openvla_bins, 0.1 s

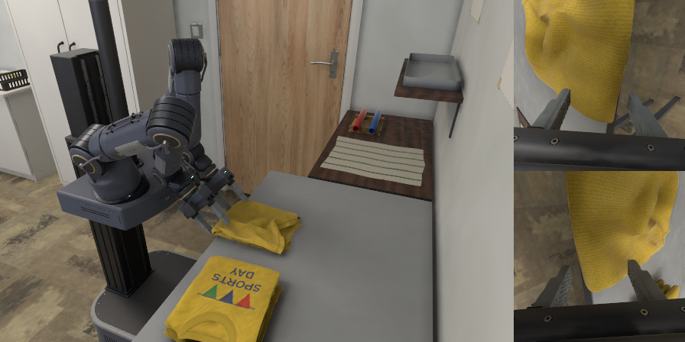R -119 166 1085, 66 75 10, 65 -49 -58, 70. L -68 109 1187, 65 75 10, -65 49 59, 71. Base. Camera 693, -1 -88 -48

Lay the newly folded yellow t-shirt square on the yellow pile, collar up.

128 128 128 128 128 128 153 129 129 129 128 128 128 154 128 128 128
